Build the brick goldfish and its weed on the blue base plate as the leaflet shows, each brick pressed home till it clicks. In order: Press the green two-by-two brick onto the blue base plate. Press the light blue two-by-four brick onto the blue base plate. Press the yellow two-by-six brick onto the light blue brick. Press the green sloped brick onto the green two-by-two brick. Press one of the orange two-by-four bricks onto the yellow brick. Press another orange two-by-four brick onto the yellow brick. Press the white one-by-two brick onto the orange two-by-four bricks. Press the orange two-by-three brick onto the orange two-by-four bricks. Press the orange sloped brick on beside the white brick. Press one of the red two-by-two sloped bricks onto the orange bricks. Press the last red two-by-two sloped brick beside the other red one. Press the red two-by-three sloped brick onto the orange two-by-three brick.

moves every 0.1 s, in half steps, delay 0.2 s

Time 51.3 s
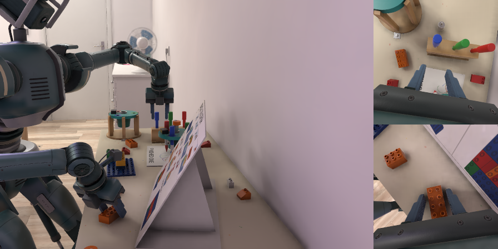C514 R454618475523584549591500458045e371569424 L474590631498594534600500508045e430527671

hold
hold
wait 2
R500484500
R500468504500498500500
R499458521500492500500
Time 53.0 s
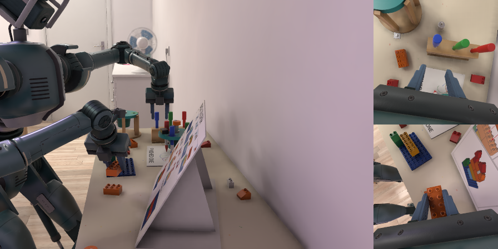C514 R451598509509582556599500484030e391573432 L474590631498594534600500508045e430527671

R486488602500482500500
R487494603500480500500
R488500601498480499500
R488506594498480499500
R490512584498482499500
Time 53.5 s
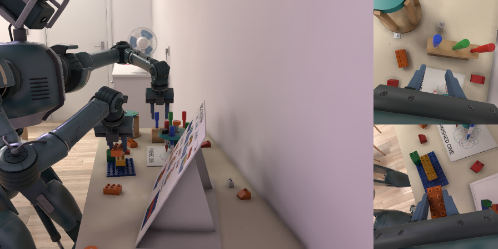C514 R448594540498583556600500504030e414576452 L474590631498594534600500508045e430527671

R493518564498484499500
R495522546498488499500
R497522527500492500500
R498518511500496500500
R499510502
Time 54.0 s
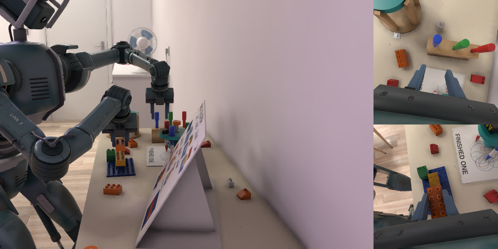C514 R446598557491584553598500517030e421577464 L474590631498594534600500508045e430527671

hold
hold
R499512497494500506500
R498524496487502509500
R498526499486502510500
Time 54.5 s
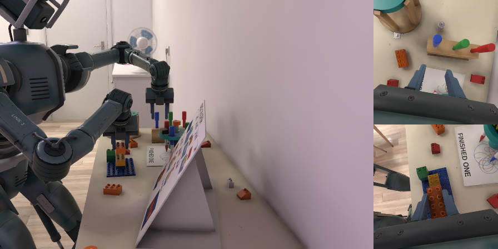C514 R446600558490584553598500519030e421578465 L474590631498594534600500508045e430527671

R497522501489500507500
R500516500
R500510500497500501500
R503506502
R504506505
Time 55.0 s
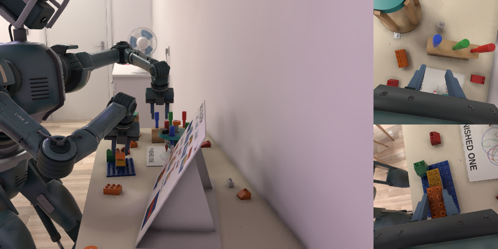C514 R445606558484588545598508518030e423578468 L474590631498594534600500508045e430527671

R502508504505500496500
R500508500511500493500
R499518497511500493500
R499526494509500494500
R499526494
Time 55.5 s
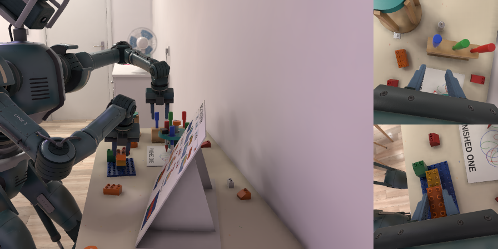C514 R446607559487586550598504519030e420580466 L474590631498594534600500508045e430527671

hold
hold
R499512497 L489504498504494500500
R501504498494500501514 L475506494511488502500
R500502500 L459508491517482503500
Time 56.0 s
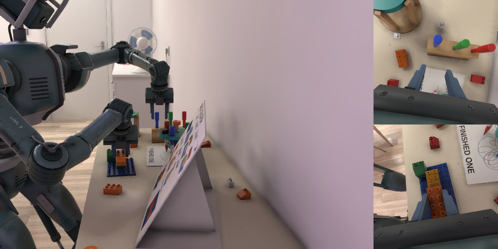C514 R446607559489584554598501519030e419581465 L474590631498594534600500508045e430527671

R500498500 L444512488518476504503
R500480496500502500500 L430522487517472503500
R505462489500504500500e503490495 L424530486514468504500
R513446472500514500500 L427536485508468503500
R520436456502524501500 L439538488503474502500
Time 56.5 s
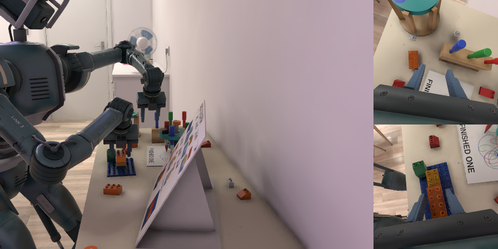C514 R446606558489584552598502518044e419580465 L462593629489588545597500525048e434526668

R527434439503532499500 L454538490502480501500e504522500
R533436429503536499500 L468536494502486501500e503524502
R535440421503538499500 L482530498499492502500e500522500
R537444419503538499500 L493520503499496502500e499508502
R539446416503538499500 L499508502e499502502
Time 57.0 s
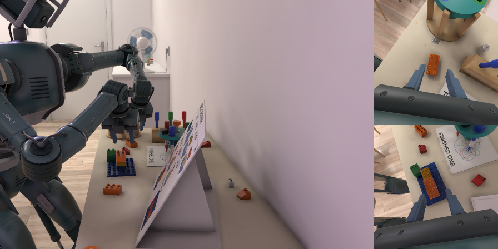C514 R452590545502584555600501495044e417574455 L448603626477586546589499546048e437530668

R540448414503538499500
R538458413503540499500
R539460411501540498500
R540466410500540500500
R541470408500542500500
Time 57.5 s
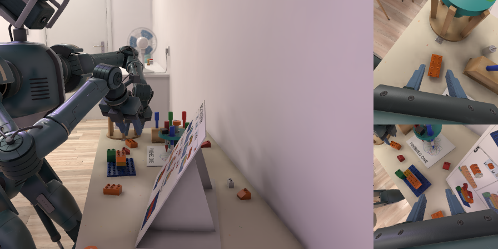C514 R462575520524582552590501457044e408566439 L447605626476586545588500547048e437531668

R537476410498542499500
R534480420498538499500
R527486434498530499500
R522490450500524500500
R514494466500518500500
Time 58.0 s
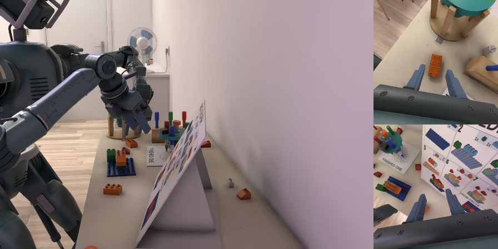C514 R471568499540582541571500430044e402562433 L447605626476586545588500547048e437531668

R507498481500512500500
R503500492
R501500498
hold
hold
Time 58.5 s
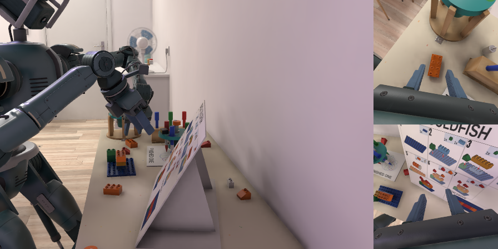C514 R475567490546582535560500420044e400560431 L447605626476586545588500547048e437531668

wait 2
L498516503
L495534508
L495546511e498528503
L495548511e498532503
L495542508e500526504
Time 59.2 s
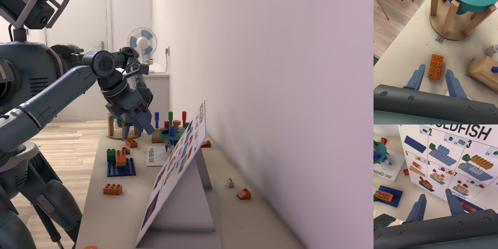C514 R475567491546582535560500420044e400560431 L446610628476586545588500547048e437532668

R500500500500502500500 L496530507e497514501
L498516503e498508499
Le500502500
hold
L500500500500500500460
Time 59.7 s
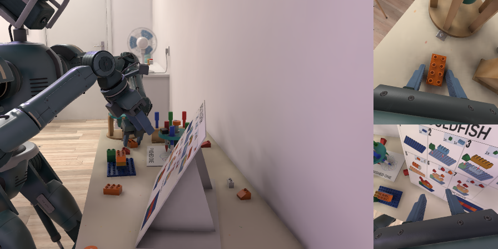C514 R475567491546582534559500419044e400560431 L445618629476586545588500547048e436538668

L500500500500500500460
L500500500500500500460
L500498500500500500467
hold
L500500500
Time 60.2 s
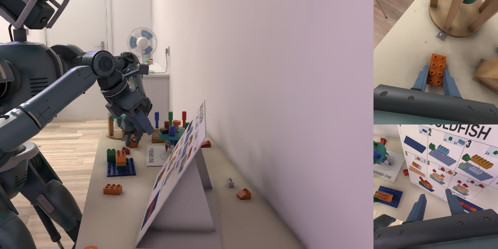C514 R475567491546582534559500419044e400560431 L445618629476586545588500547031e436538668

hold
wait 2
L501484498
L500470496
L500462481502504501500
L499458464504508500500
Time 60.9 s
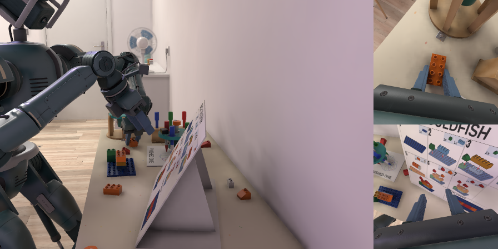C514 R475567491546582534559500419044e400560431 L445616629476586545588500547031e436538668

L497454444506510501500
L496452427505510503500
L496454415505512503500
L497458411503512502500
L497462406503512502500e567476408
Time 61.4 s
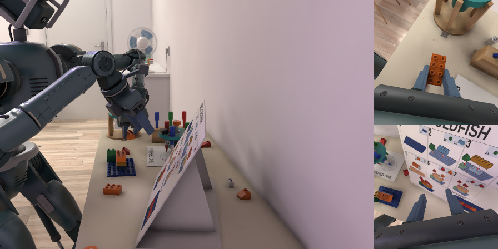C514 R475567491546582534559500419044e400560431 L445604615479584550592499540031e446534660

L497468406502510501500e559464395
L498476402500512500500e550458387
L498484402497512501500e537470391
L498494409496512500500e528494407
L498502416492512497500e520504423
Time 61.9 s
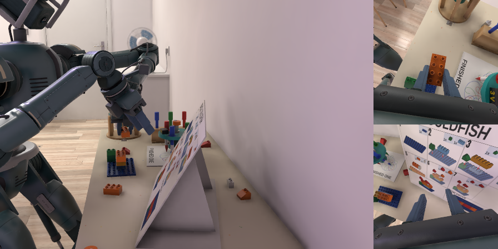C514 R475567491546582534559500419044e400560431 L444595587484583554596499529031e464525627

L498512432491510499500e512508439
L499520452493508500500
L500520474496506500500
L500518488
L501512498498502499500
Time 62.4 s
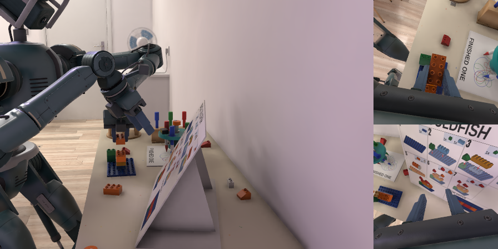C514 R475567491546582534559500419044e400560431 L443598572489585551598500521031e467527614

hold
hold
hold
L500510500501500494500
L500522500502498485500
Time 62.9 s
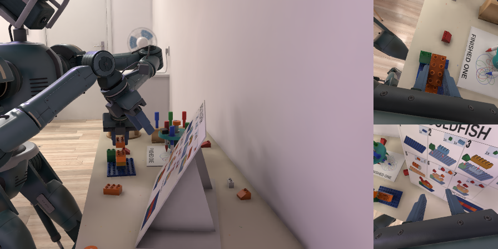C514 R475567491546582534559500419044e400560431 L443600571490586550598500519031e468528612

L498524499502498485500
L499522497503500488500
L501518498
L501514498
L499508497
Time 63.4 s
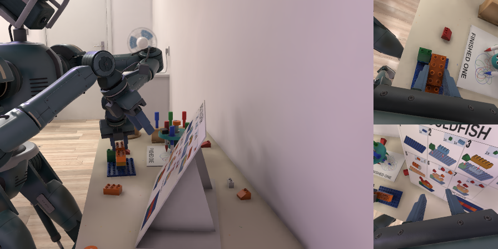C514 R475567491546582534559500419044e400560431 L443605571499585552597489520031e468530607

L495504497
L497506498497500508500
L500508500496500514500
L502514501495500516500
L502520501497500512500
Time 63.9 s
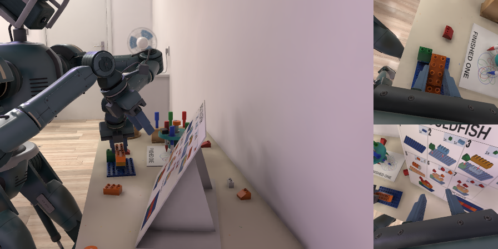C514 R475567491546582534559500419044e400560431 L443606570496586552598492520031e468531607

L502520501
hold
hold
L500508500
L500502500497500501514
hold
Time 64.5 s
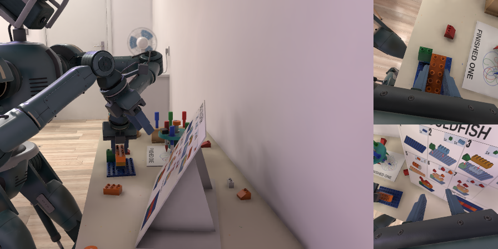C514 R474567491546582534559500419044e400560431 L443607571490586551598500520031e468533610

L500500500500500500500
L500498500
L500496500
L501482498
L501464494
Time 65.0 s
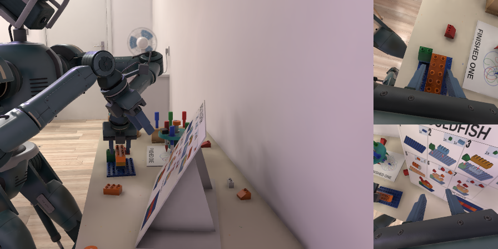C514 R475567491546582534559500419044e400560431 L443607571490586550598500520045e468533610

L501442491
L501428491503500499512e495456497
L501422491504500500500e492446490
L500426488e487432487
L500438488e486440492
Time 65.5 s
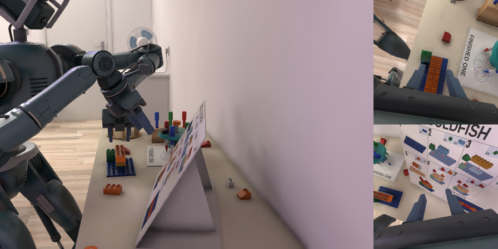C514 R475567491546582534559500419044e400560431 L443592568490585551598500520057e467523610

L500452488
L501468491498500499500
L501480491497500498500
hold
hold
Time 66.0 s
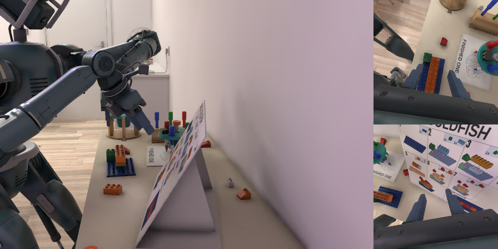C514 R475567491546582534559500419044e400560431 L443580566490586551598500520057e465514609

hold
B501498500
L500500500 B503493499
B506485497
B509478496
B511472495
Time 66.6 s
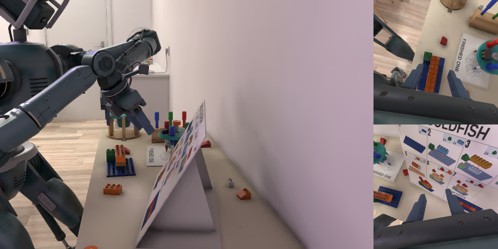C514 R475566490546582534559500419044e400560430 L444580564491586550598499520057e465514608

B513469494
B513467494
B513468494
B512470495
B510475495
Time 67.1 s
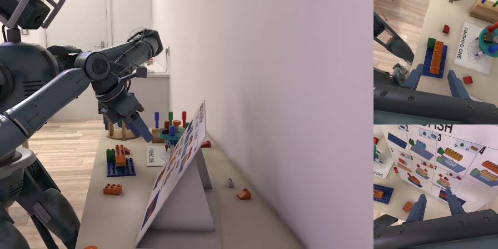C514 R476567469547582533558500418044e399560409 L446580545492586550598499518057e468514586

B507482496
B504490498
hold
hold
hold
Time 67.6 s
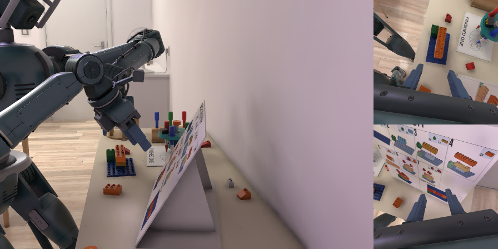C514 R476567457547582533556500417044e399560400 L447580533492586551599499516057e470514576

hold
hold
L502500504500490500500
L506498509502478501500
L514498516504466500500
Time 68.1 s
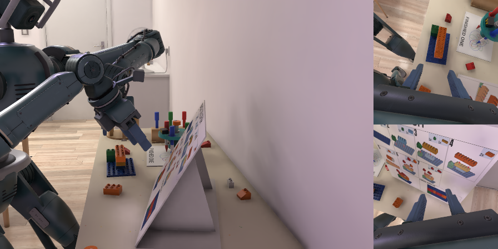C514 R476567457547582533556500417044e399560400 L447580533492586551599499516057e470514576

L523498524506456501500
L529498530507450504500
L534498533507446504475
L537500535507444504500
L538500533505444503500e489506555
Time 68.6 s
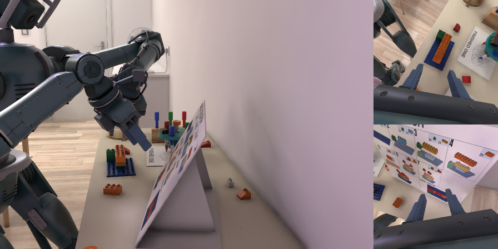C514 R476567457547582533556500417044e399560400 L452579538474584548588500547057e470515584

L539500532504444505500e487504551
L540498527504444505500
L541500525502444504500
L543502525502444504500
L543502522501446503500
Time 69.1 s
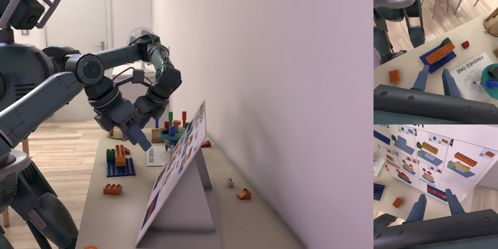C514 R476567457547582533556500417044e399560400 L462579547449580531552500585032e467518599

L544502520500446500500
L546504517500444500500
L547506515501444498500e484504533
L547506511501444498500e485502528
L550504507500444496500e486504526
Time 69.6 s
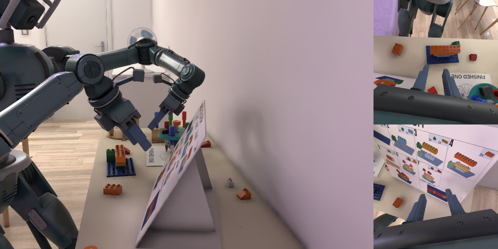C514 R476567457547582533556500417044e399560400 L474579552438579502503500600032e463522610

L552508504500444496500e488508523
L556508502502444497500
L559508497502444497500
L561510493502444497500
L566512489502446497500
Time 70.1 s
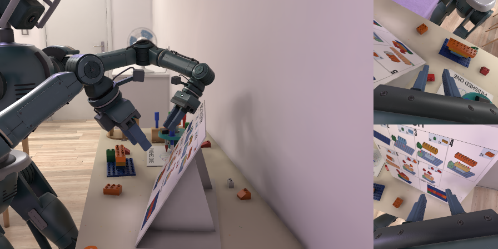C514 R476567457547582533556500417044e399560400 L488581554447580472452500588032e460523617

L569512484502446497500
L574512476502444497500
L578514469502444497500
L584518460501446498500
L585522454501448498500
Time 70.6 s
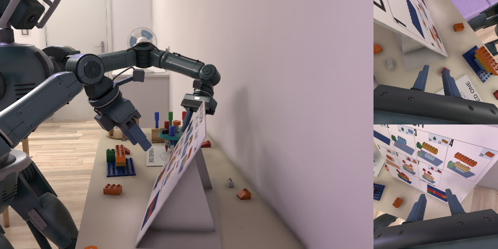C514 R476567457547582532556500417044e399560400 L505584551470582452415500553032e460525617

L585530447500450500500
L583536443498454499500
L569544446498462499500e525532449
L555550454499470497500e523536453
L537552464499478497500
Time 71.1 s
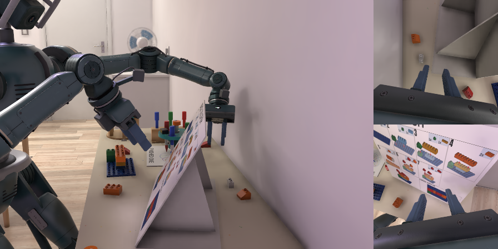C514 R476567457547582532556500417044e399560400 L528591539495582443400500509032e467530606

L521550473500486500500
L509538482500492500500
L504524490
L500510496
hold
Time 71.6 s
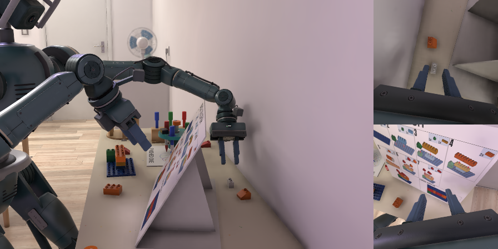C514 R476567457547582532556500417044e399560400 L537603530506582443401500490032e471538596

hold
hold
L500516496500498500500
L499534490
L499548487
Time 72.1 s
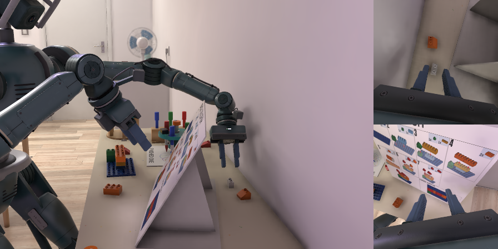C514 R476567457547582533556500417044e399560400 L537604529506582443401500490032e471538596

L501550487
L500542488
L501530491
L500514496
hold
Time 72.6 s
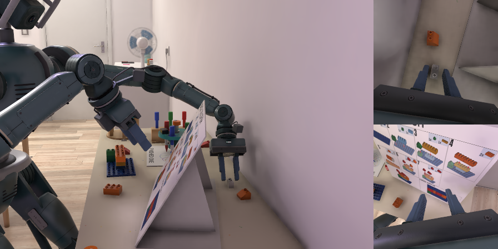C514 R476567457547582533556500417044e399560400 L537615526506582443401500489032e471545592

hold
L500500500500500500468
hold
L500500500
hold
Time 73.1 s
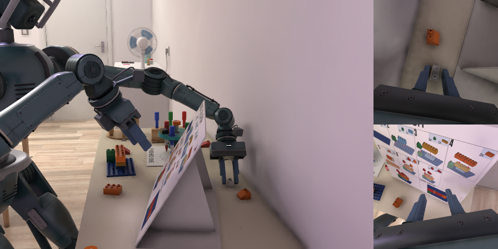C514 R476567457547582533556500417044e399560400 L537617526506582443401500489024e471546591

hold
hold
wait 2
L499484502
L496466507498504499500
L483454520496514500500e494472532
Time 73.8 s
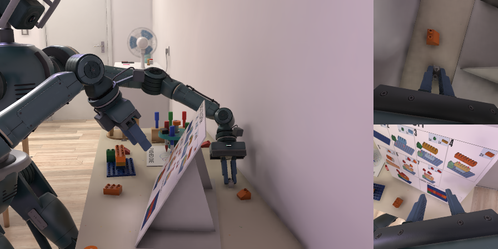C514 R476567457547582533556500417044e399560400 L537617526506582443401500489015e471546591

L466454535494524501500
L451448552493532500500
L436444561493538500500
L423446567493542500500
Re498500499 L416450563493544503500e466476566
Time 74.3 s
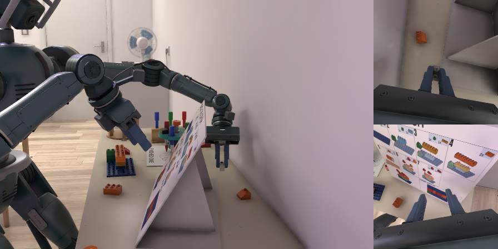C514 R476567457547582533556500417044e399560400 L529604534496579439400501508015e469540601

L407456558496546502500e469476556
L403460550499546502500
L396468541502548501500
L393474532503548499500
L389480523504548498500
